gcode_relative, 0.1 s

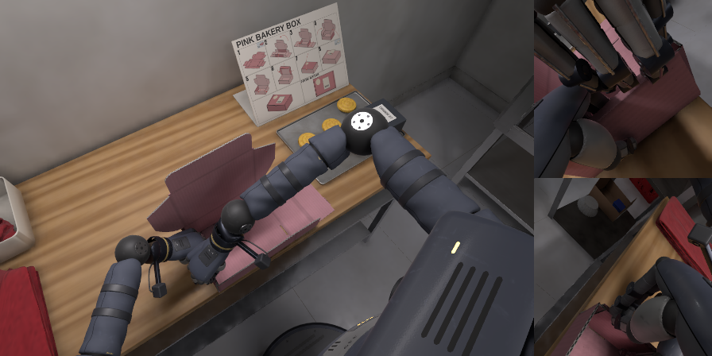R 410 141 894, 8 1 -100, -16 99 0, 0, tips 13 40 124, 21 49 125, 5 51 124, -13 47 122, -27 49 109. L 492 143 828, 0 -10 -99, 8 99 -10, 4, tips 15 -36 124, 21 -56 125, 5 -55 124, -13 -53 122, -27 -53 109. Base. Camera 132 154 1728, 45 -29 -84, -54 -84 0

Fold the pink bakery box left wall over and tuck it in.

T1 G91 G1 X-0.9 Y-0.3 Z6.4 A0.0 B0.0 C-0.3 S0.1
T2 G91 G1 X-0.5 Y0.0 Z0.7 A0.0 B0.0 C0.0 S0.0
